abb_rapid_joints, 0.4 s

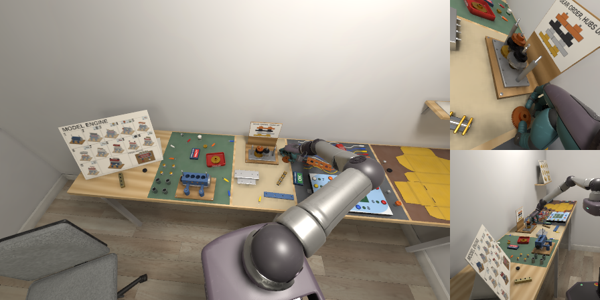R joints 70 88 43 57 -7 39 -87, 536 -382 11, 2 2 -100, 90 44 2, 14, tips 17 26 107, 18 68 108, 7 43 74, -10 40 66, -21 39 60. Torso joints 859. Base. Camera 16 131 879, 61 -16 -78, -25 -97 0
MoveAbsJ [69.9,88.2,42.8,56.6,-7.2,38.9,-87.3], vmax, fine, tool0;
g_MoveTo 14.3;
Set_thumb [17.4,26.4,106.7];
Set_index [17.6,68.2,108.3];
Set_middle [6.6,43.2,73.7];
Set_ring [-10.2,40.4,65.7];
Set_little [-21.1,38.9,59.6];
Set_torso [858.5];
Set_base [0.0,0.0,0.0];

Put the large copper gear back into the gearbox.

MoveAbsJ [70.0,89.4,43.0,56.1,-7.1,38.0,-87.9], vmax, fine, tool0;
g_MoveTo 5.9;
Set_thumb [17.4,31.4,106.7];
Set_index [17.6,60.7,108.3];
Set_middle [6.6,43.5,73.5];
Set_ring [-10.3,40.4,65.7];
Set_little [-20.7,38.8,59.6];
